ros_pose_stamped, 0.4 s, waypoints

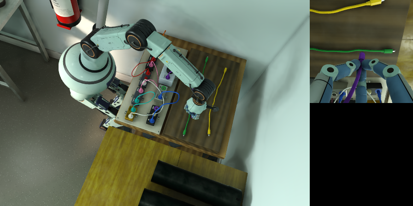R 543 -171 925, 1 1 -100, -50 -86 -1, 3, tips 0 -11 147, 8 4 147, -7 4 147. Base. Camera 441 -784 2196, -7 43 -90, 95 31 8
pose: {position: {x: 0.5433, y: -0.1714, z: 0.9249}, orientation: {x: -0.965, y: 0.261, z: -0.002, w: 0.004}}
gripper: {position: 0.0028}
thumb: {thumb_x: 0.0000, thumb_y: -0.0107, thumb_z: 0.1473}
index: {index_x: 0.0084, index_y: 0.0043, index_z: 0.1468}
middle: {middle_x: -0.0070, middle_y: 0.0039, middle_z: 0.1466}
base: {forward: 0.0000, left: 0.0000, turn_left: 0.000}

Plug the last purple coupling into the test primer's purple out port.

pose: {position: {x: 0.5164, y: -0.1696, z: 0.9199}, orientation: {x: -0.965, y: 0.261, z: -0.003, w: 0.004}}
gripper: {position: 0.0000}
thumb: {thumb_x: 0.0000, thumb_y: -0.0061, thumb_z: 0.1453}
index: {index_x: -0.0011, index_y: -0.0039, index_z: 0.1401}
base: {forward: 0.0002, left: 0.0001, turn_left: 0.000}
